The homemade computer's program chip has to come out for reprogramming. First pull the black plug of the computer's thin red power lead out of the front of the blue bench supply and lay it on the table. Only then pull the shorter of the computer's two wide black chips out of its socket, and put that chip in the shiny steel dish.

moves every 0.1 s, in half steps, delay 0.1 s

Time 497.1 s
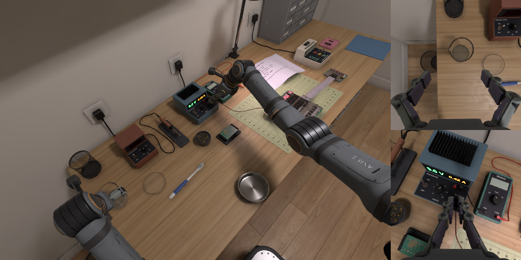C553 R507661414451584522542500591009e569616327 L418645292472591531574500568106e478643227

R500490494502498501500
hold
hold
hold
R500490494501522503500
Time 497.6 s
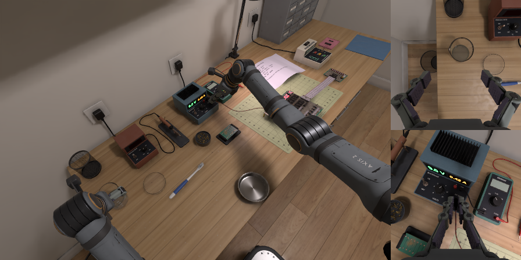C553 R507660414451584523542500591009e569616327 L419645292472591531574500568106e478643227

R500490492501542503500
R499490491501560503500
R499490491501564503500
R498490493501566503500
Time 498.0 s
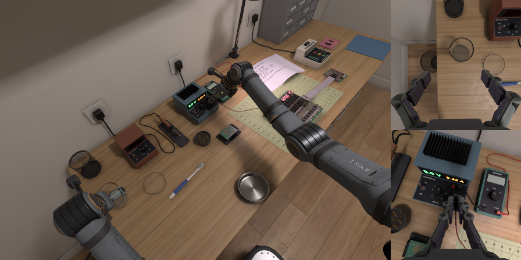C553 R506660414460584536566499576009e569625323 L418645292472591531574500568106e478643227

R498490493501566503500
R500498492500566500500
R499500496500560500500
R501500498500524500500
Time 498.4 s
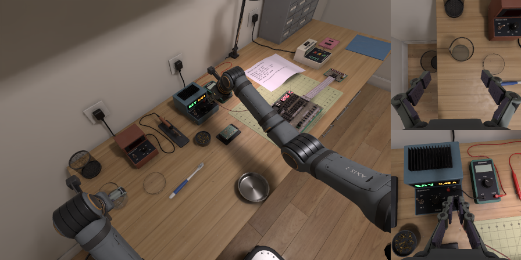C553 R506659413473584548587500550011e564628319 L419645292472591531574500568106e478643227

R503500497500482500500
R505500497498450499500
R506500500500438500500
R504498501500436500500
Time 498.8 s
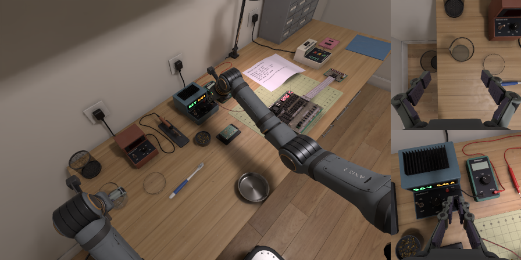C553 R506659413469584545582500557011e567627320 L418645292472591531574500568106e478643227

R504498501500434500500
R504498499500434500500
R504500499500438500500 L501498498
R504504499500456500500
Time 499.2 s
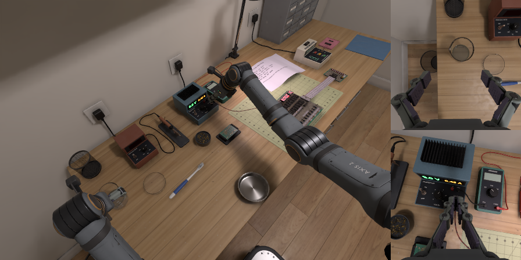C553 R506658414454584530555500584000e569620325 L418645291472591531574500568106e478643227

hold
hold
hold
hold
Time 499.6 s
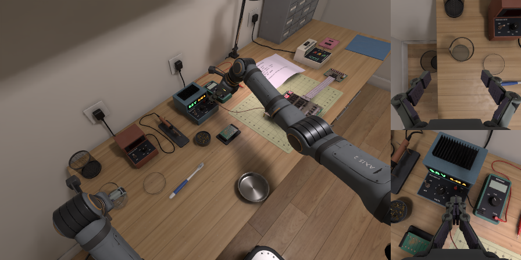C553 R507658414450584523542500591000e569616327 L418645292472591531574500568106e478643227

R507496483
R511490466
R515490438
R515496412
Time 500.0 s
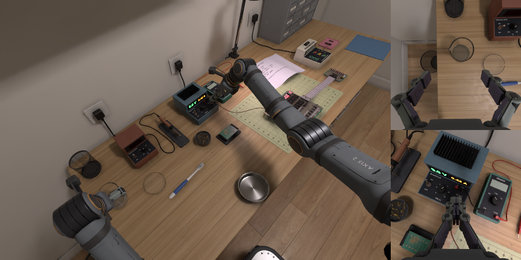C553 R507658411450584523542500591000e572623325 L418645292472591531574500568106e478643227

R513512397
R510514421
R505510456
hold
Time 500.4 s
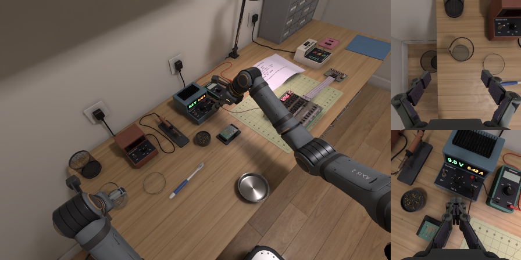C553 R509659397451584524542499591000e580636318 L419645291472591531574500568106e478643227

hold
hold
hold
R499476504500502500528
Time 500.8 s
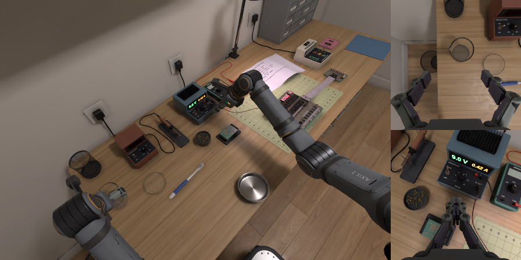C553 R509660397450584523542500591000e580637318 L418645292472591531574500568106e478643227

R498460514500508500500
R500460540500524500500
R504476560500540500500
R507490565502544501500
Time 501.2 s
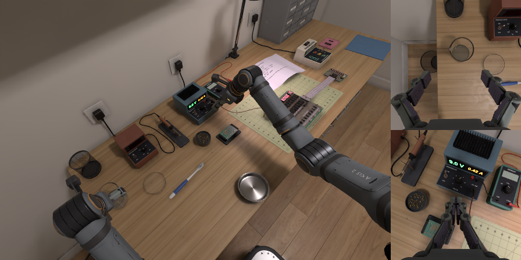C553 R509655401452584526549500587009e577632320 L418645292472591531574500568106e478643227

R506496554502538501500
R505498533502524501500
hold
hold
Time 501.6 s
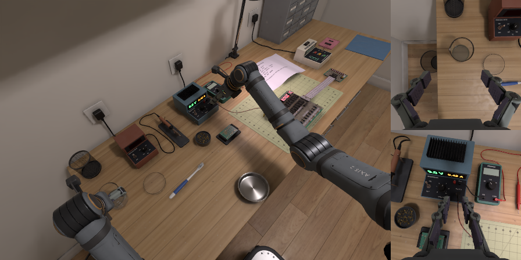C553 R510654410458584536565500576028e574629322 L418645292472591531574500568106e478643227

R503498499
hold
hold
hold
R494510505501502498496
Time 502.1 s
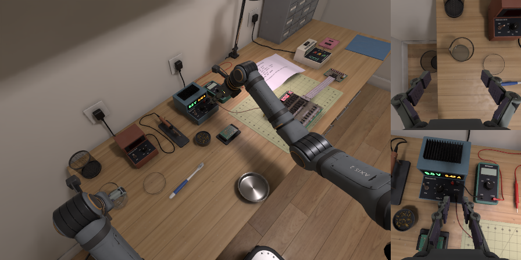C553 R510655410459584536566500575028e574629322 L418645292472591531574500568106e478643227

R491520510
R486526510
R489526509
R489520507
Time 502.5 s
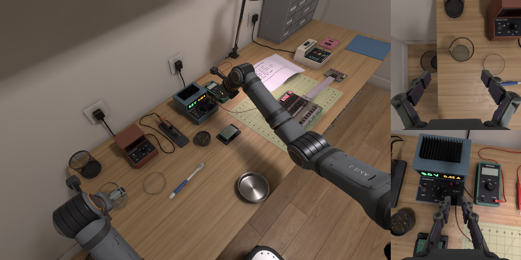C553 R508659412460584536566500575024e571628322 L418645292472591531574500568106e478643227

R492518506
R495512503
hold
hold
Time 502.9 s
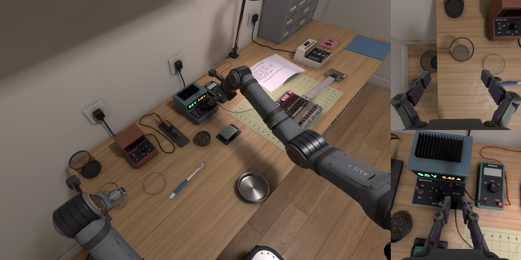C553 R507662413460584536566499575024e570626322 L418645292472591531574500568106e478643227

R501496498500500500476
hold
hold
R501498496
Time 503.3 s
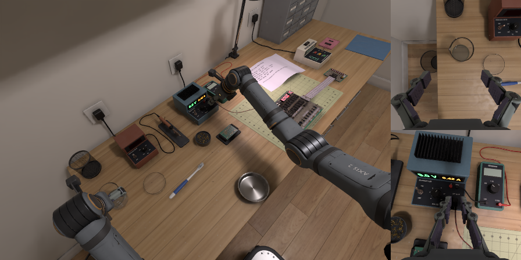C553 R507661413460584536566500575011e570626322 L418645292472591531574500568106e478643227

hold
hold
hold
hold
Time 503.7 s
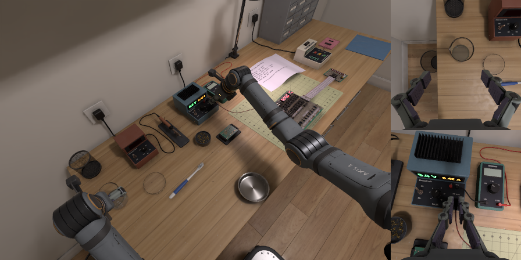C553 R507661413460584536566499575009e570626322 L418645292472591531574500568106e478643227

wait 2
R501494496
R501492496
R501490496
R501488496
R501486496
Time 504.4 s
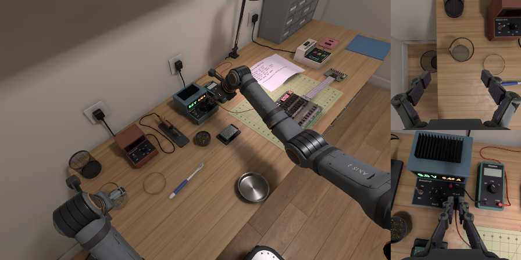C553 R507661413460584536566500575009e570626322 L418645292472591531574500568106e478643227

hold
hold
R501486496501518503500
R500488494502536501500
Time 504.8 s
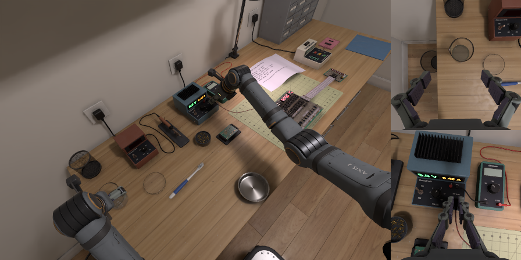C553 R507661413462584537570500572009e569626322 L418645292472591531574500568106e478643227

R500488494502548501500
R500488494502552501500
R500498494500554500500
R499502497500548500500
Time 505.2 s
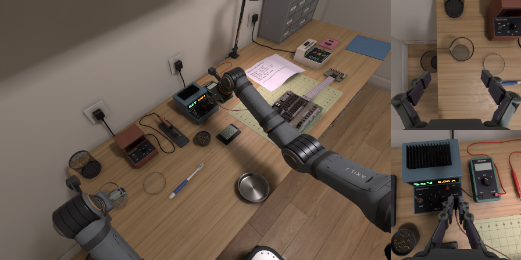C553 R507659413472584547586500551009e566628319 L419645291472591531574500568106e478643227

R499500497500514500500
R503498497500478500500
R505496497500450500500
R506496500500438500500
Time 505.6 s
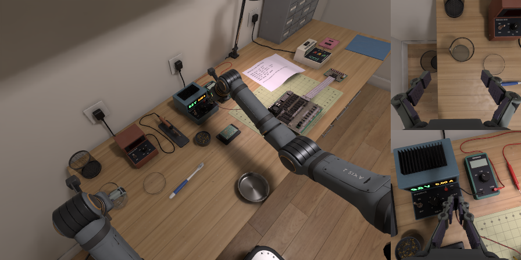C553 R507660413472584546585499553009e566628319 L418645292472591531574500568106e478643227

R504496501500434500500
R504496501499434502500
R502496501499434502500
R503496499500438500500
